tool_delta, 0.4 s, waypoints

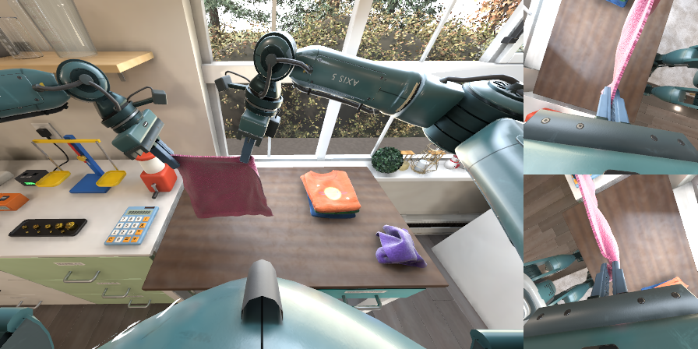R -38 251 335, -29 96 3, 17 2 98, 8. L -222 280 344, 41 91 8, 11 3 -99, 3. Base. Head 0 43. Camera 1378, 0 68 73, 100 0 0

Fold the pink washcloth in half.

R498496511504501482501 L493512482491486510501 B500500500
